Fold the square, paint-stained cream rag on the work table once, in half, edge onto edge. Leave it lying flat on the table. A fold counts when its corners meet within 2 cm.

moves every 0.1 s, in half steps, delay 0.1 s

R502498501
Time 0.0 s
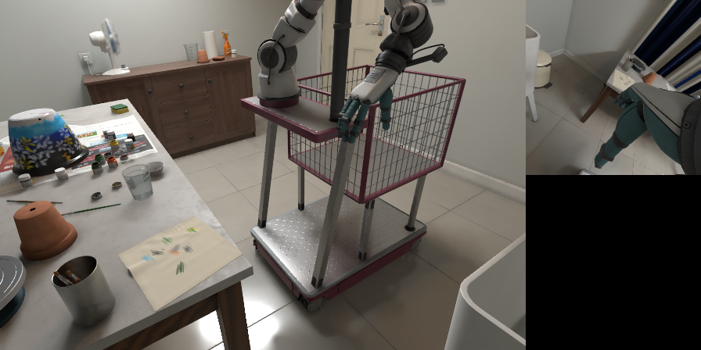C530 R555567409500600500414500450096t515488623i521606624m504606625r487607622e567461504

Rm500498500
Ri498500500m500481499r500489501
R500496503i496500500m500456485r500458494
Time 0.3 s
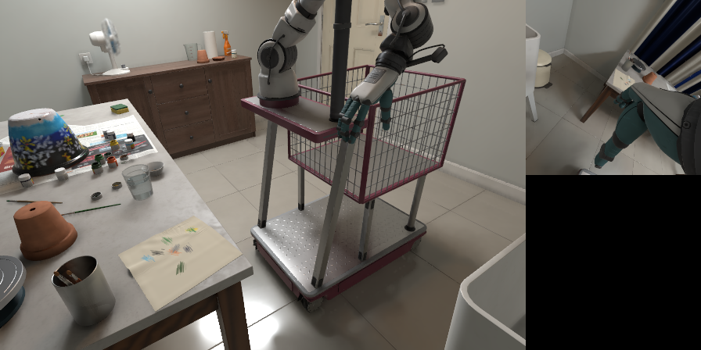C530 R555567409500600500414500450096t515488623i520606624m504595625r487600622e567461503

Ri495500500m502444462r502436467
Rm502458456r503448447
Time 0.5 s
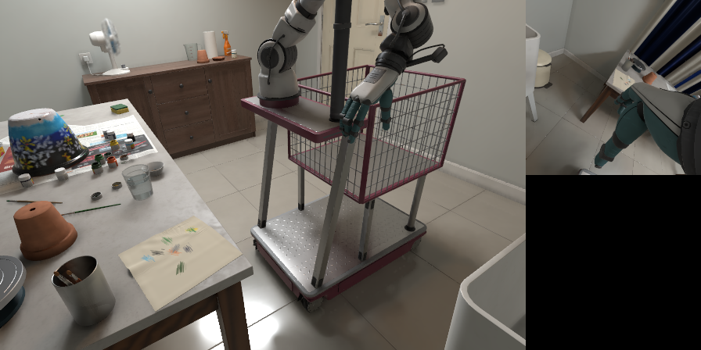C530 R555567409500600500414500450076t515488623i517605624m505553600r488551604e567461504

Ri498500500m502481468r502477457
Rr501496478
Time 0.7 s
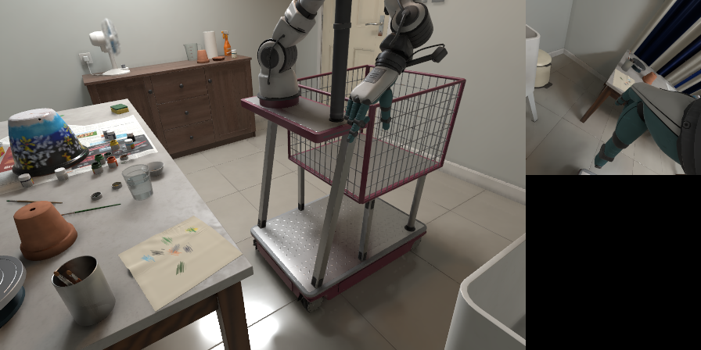C530 R555567409500600500414500450071t515488623i516604624m506544580r490540573e567461504

Rm500499494r500499493
Rm500500495r500500495
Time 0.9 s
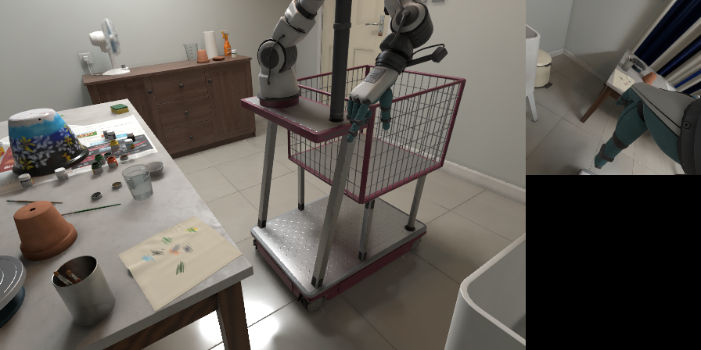C530 R555567409500600500414500450072t515488623i516605624m506543577r490539569e567461504

Rr500501496
R502496504502498501500
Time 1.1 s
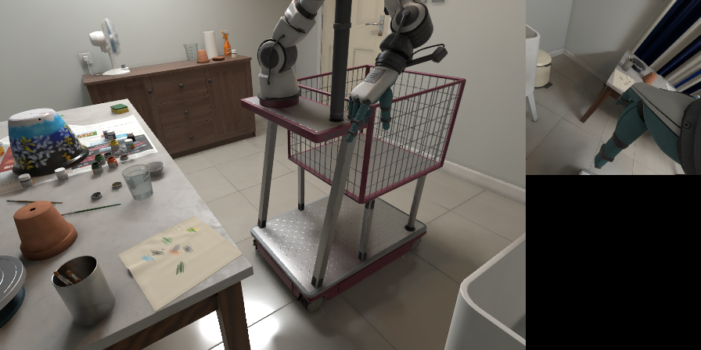C530 R555567409500600500414500450072t515488623i516605624m506543574r490540566e567461504

R504494505504496501500
R505492506507494500500
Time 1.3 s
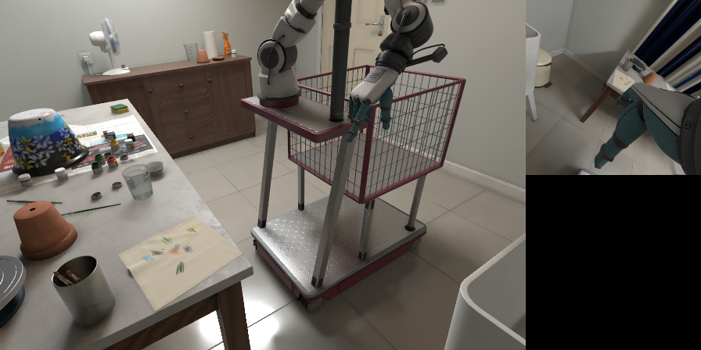C530 R555567410500600502414501449072t515488623i516605624m506543574r490540566e566461503

R507490508509492501500
R510488510512488501500e494496501
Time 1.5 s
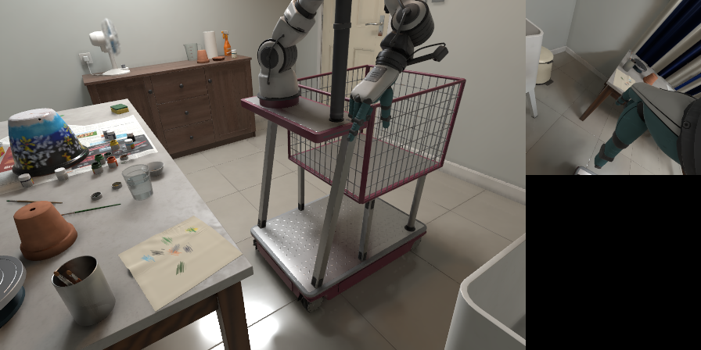C530 R556566411499600506416503445072t515488623i516605624m506543574r490540566e565460503

R512486511516484502500e493494502
R514482515519482501500e487492501
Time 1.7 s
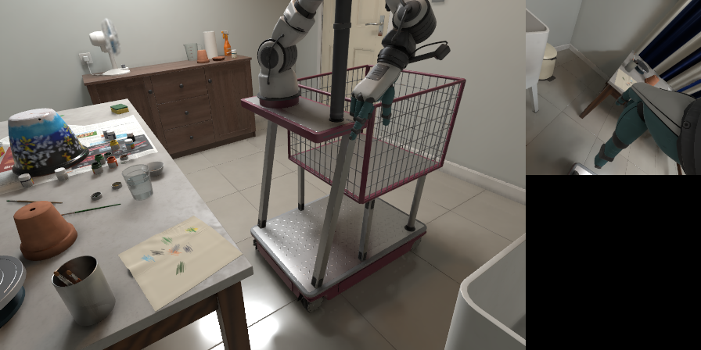C530 R557565412498599512420506440072t515488623i516605624m506543574r490540566e564459503

R515480516520478503500e483490500
R514476518523476502500e481488499
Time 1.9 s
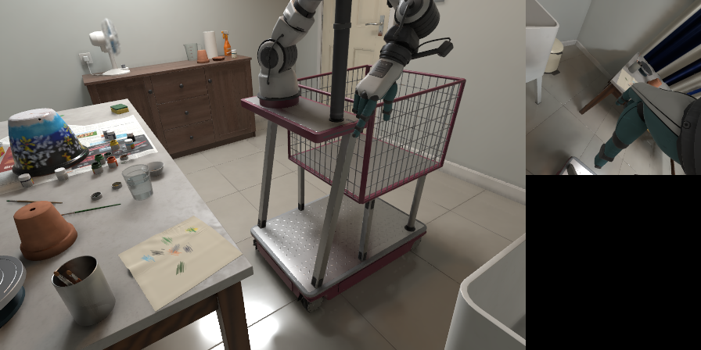C530 R558563413497598518423509436072t515488623i516605624m506543574r490540566e563458503

R517472520526472502500e478488499
R518468523528470498500e477486501
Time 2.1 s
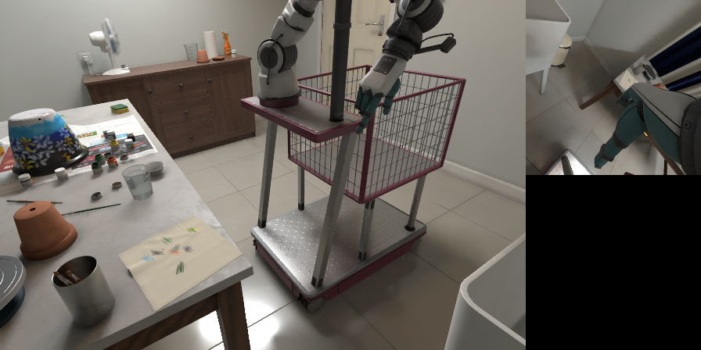C530 R560560416493596529432517428072t515488623i516605624m506543574r490540566e561457503

R518464526530468497500e476486500
R514456525532466496500e473484500
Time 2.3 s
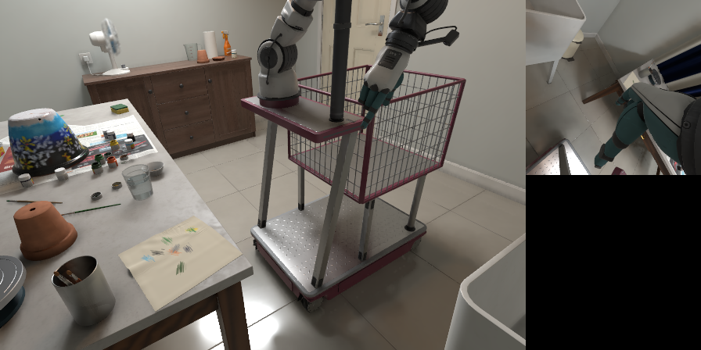C530 R561557418491593536439523424072t515488623i516605624m506543574r490540566e558456503

R510448524535464493500e468484496
R494436518535468486500e460484491
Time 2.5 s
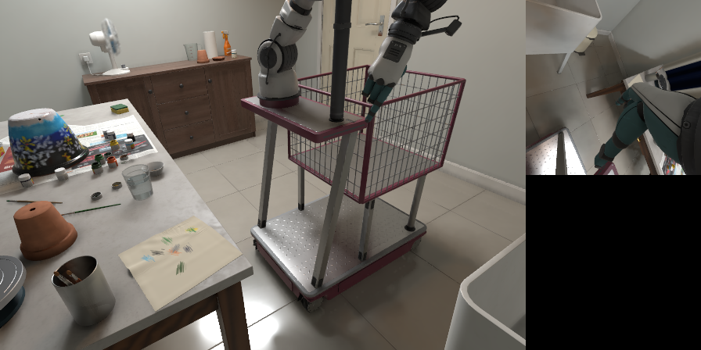C530 R562552421488588546450534421072t515488623i516605624m506543574r490540566e555454503

R472418507537482477500e447484484
R445404494535496469500e437486471
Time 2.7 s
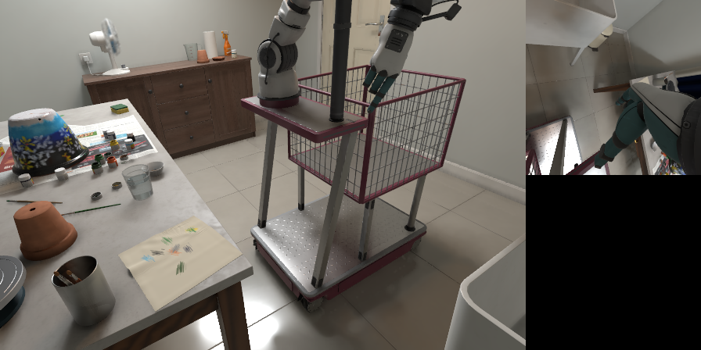C530 R560543422490582556459548422072t515488623i516605624m506543574r490540566e550452502

R429408485531508461500e432490468
R424432479523520455500e436494463
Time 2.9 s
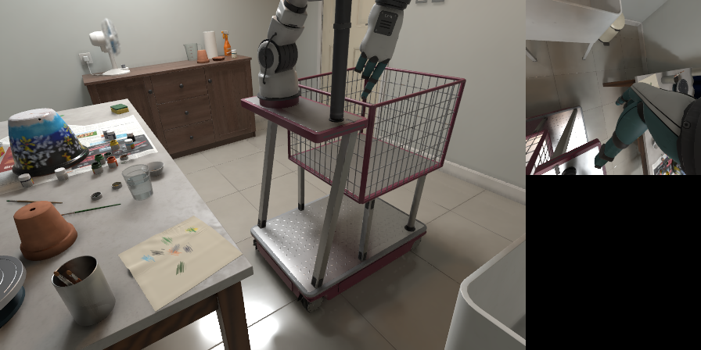C530 R551532421507574566467565431072t515488623i516605624m506543574r490540566e543451499

R418478470515534452500e437502457
R410536457507556453500e442512448
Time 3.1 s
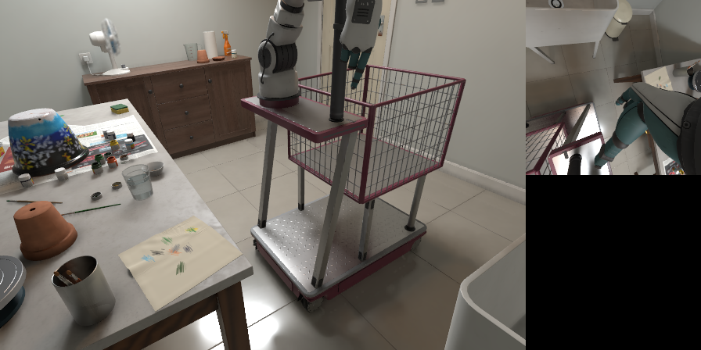C530 R543531417529568567470573439072t515488623i516605624m506543574r490540566e536451495

R393584447500578456500e441520442
R377604445495594462500e438522442
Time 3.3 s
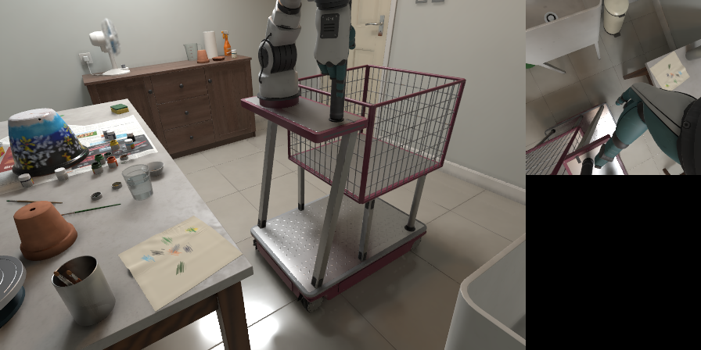C530 R533541410558561553464578449072t515488623i516605624m506543574r490540566e530453488

R352610449494604468500e430524444
R330622468495600479500
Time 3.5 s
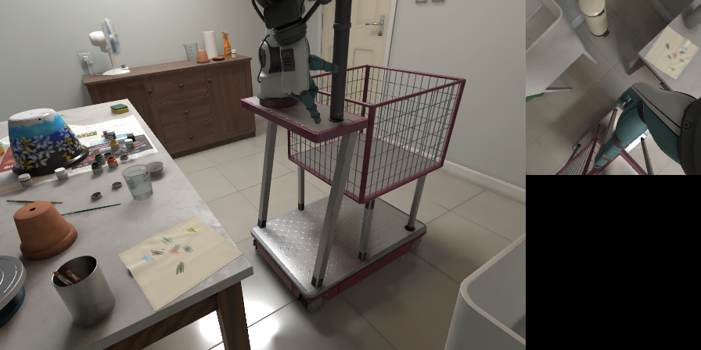C530 R522550405576556533458581459072t515488623i516605624m506543574r490540566e523455482

R320672520502570501500
R353712573510504524500e432566420
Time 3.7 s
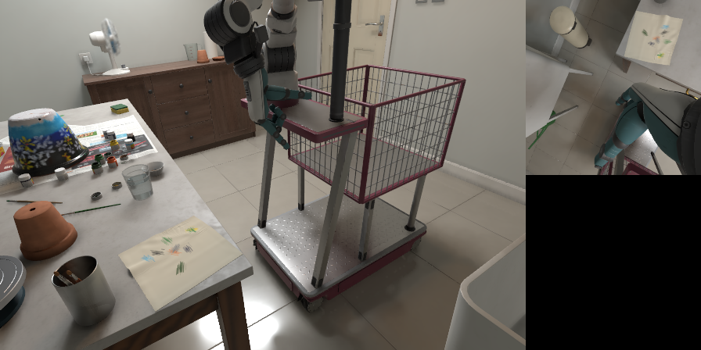C530 R499572407582556511449581473072t515488623i516606624m506543574r490540566e515460476

R414688566504444528500
R464618506487418518500
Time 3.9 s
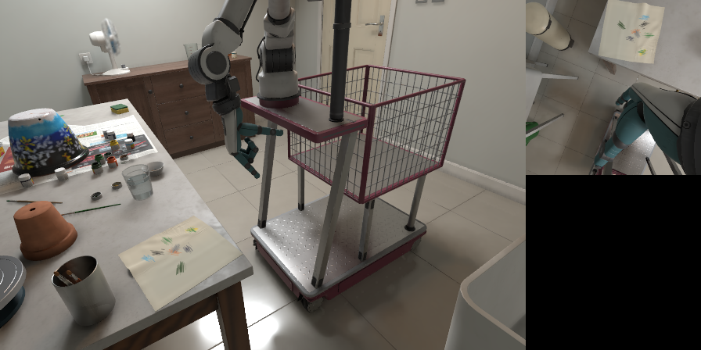C530 R491591413571562532451577460072t515488623i516606624m506543574r490540566e508468467

R484560447471418506500e464558451
R489528417463428500500e467550461
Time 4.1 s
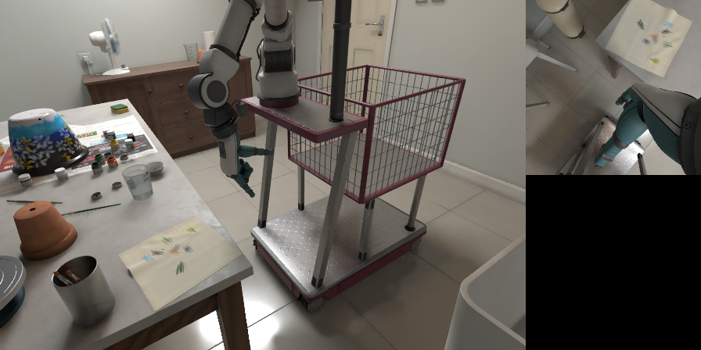C530 R489596406560567543465571439072t515488623i516606624m506543574r490540566e504474462

R490518409460432498500e466550465
R490514409460434498500e462548470
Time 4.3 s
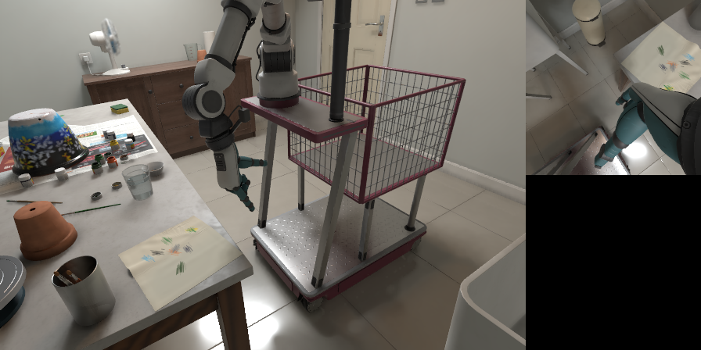C530 R488597399552572546478564426072t515488623i516606624m506543574r490540566e500479458

R488514412458438499500e460548473
R487510419460444501500e462546477
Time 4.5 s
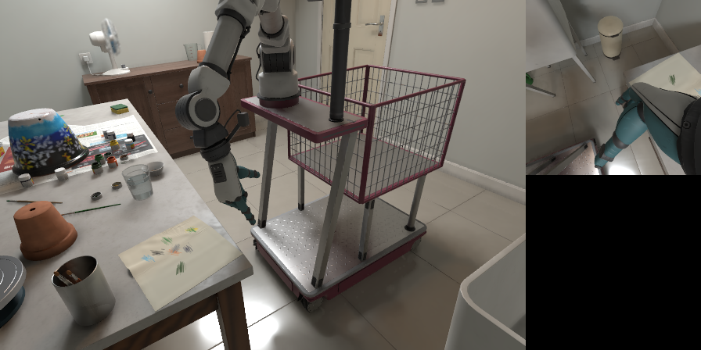C530 R485600387539580546501549413072t515488623i516606624m506543574r490540566e496485455

R485508422459446502500e463544480
R484506424458448504500e460544483
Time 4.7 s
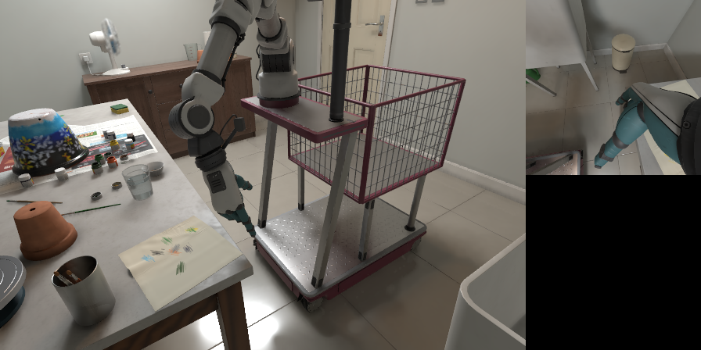C530 R483601379530587540519536409072t515488623i516606624m506543574r490540566e492490453

R482504430460454503500e461542486
R481500434462458505500e464540488
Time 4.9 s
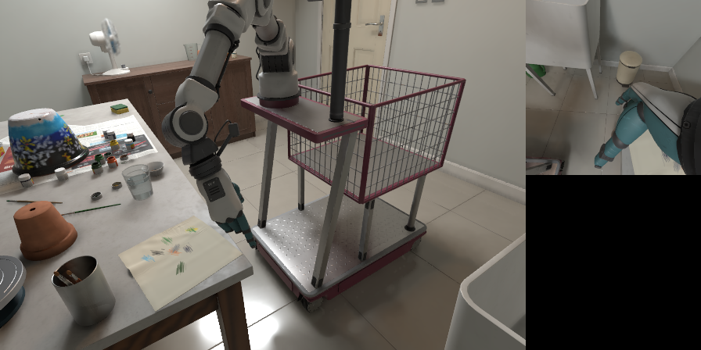C530 R481602373524591534531526409072t515488623i516606624m506543574r490540566e488494451

R479498440464464506500e467538491
R478498445465468507500e469534492
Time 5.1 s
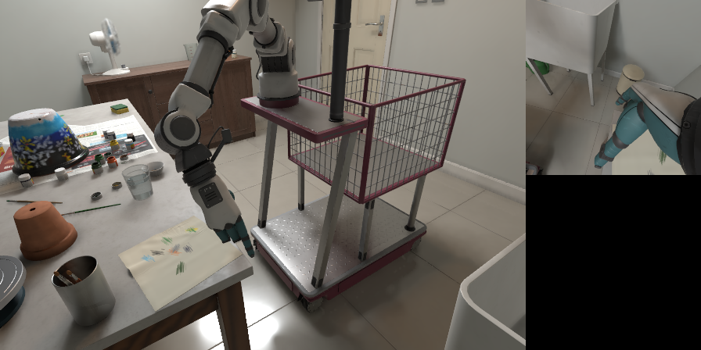C530 R478602364517596523545513412072t515488623i516606624m506543574r490540566e485498450

R480496453470472508500e472532494
R479494457472474507500e474528496
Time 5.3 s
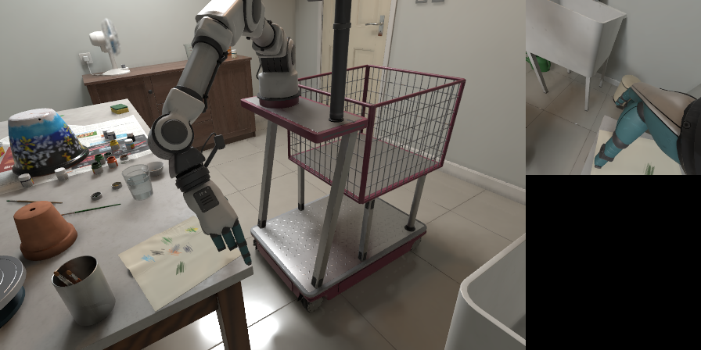C530 R476602360513598516552507415072t515488623i516606624m506543574r490540566e482501450

R481494461474478508500e476526495
R482494470478482506500e480522497
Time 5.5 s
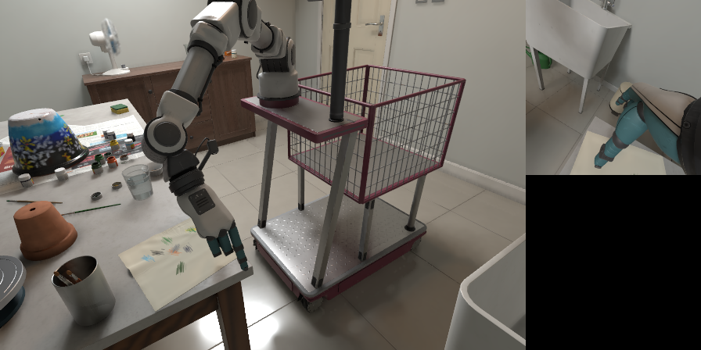C530 R473602354508600506560500420072t515488623i516606624m506543574r490540566e479504449

R486492475482486504500e484518498
R485492479485490504500
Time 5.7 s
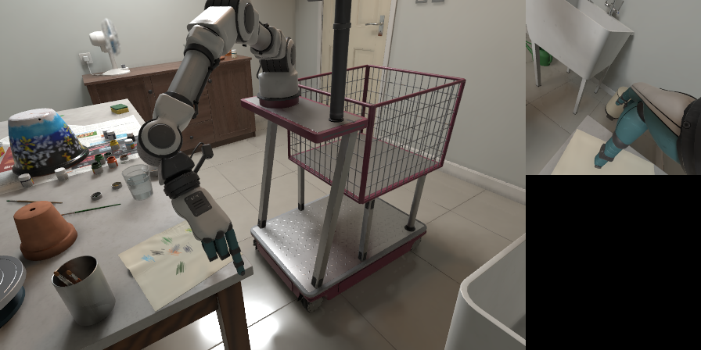C530 R472602352507600501563497423072t515488623i516606624m506543574r490540566e478506449

R491494486488492503500
R496496492490494503500
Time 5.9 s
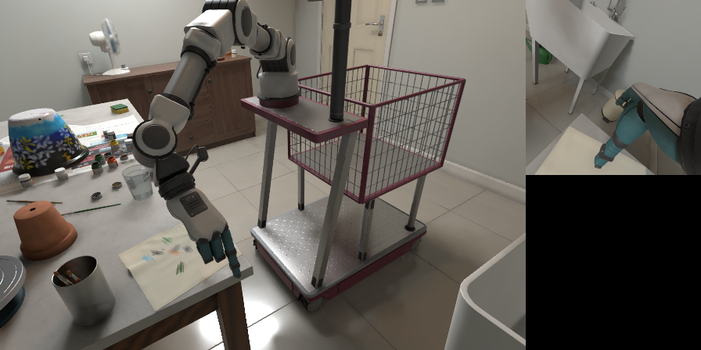C530 R470601350506600497566494425072t515488623i516606624m506543574r490540566e476507449

R498496496
hold
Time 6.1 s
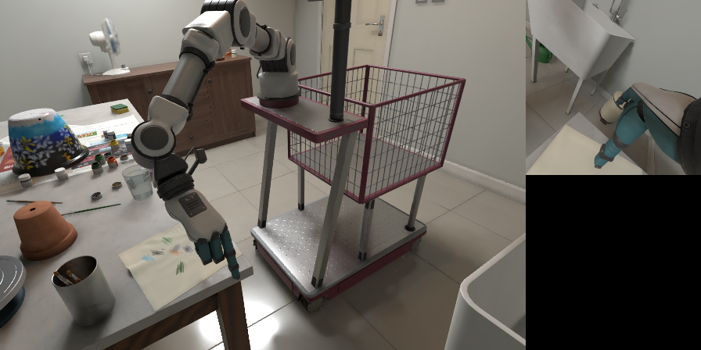C530 R470601349505600495567493426072t515488623i516606624m506543574r490540566e476508449

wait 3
R502494501
R502492504
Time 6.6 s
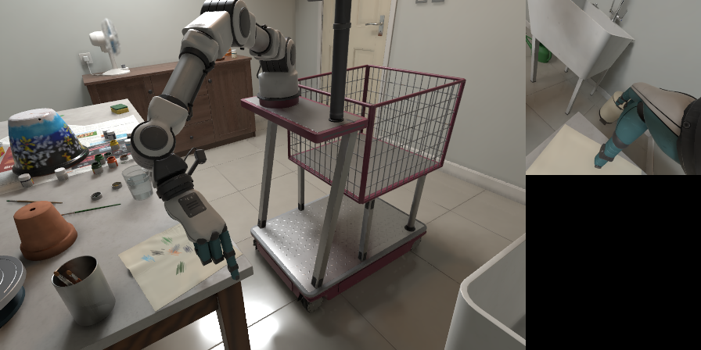C530 R470601349505600495567493426072t515488623i516606624m506543574r490540566e476508449

hold
hold
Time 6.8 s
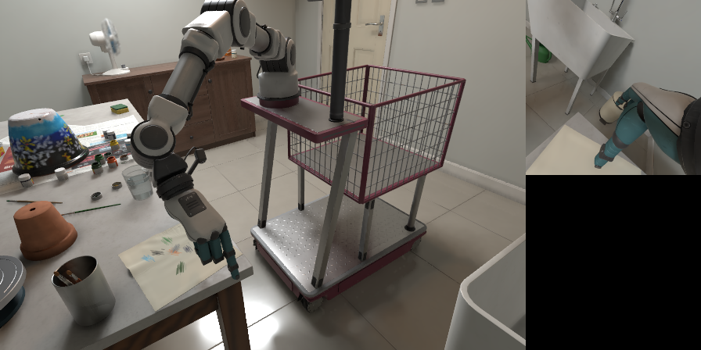C530 R470601350505600495567493426072t515488623i516606624m506543574r490540566e476507449

hold
R499502504t500508502i500493502
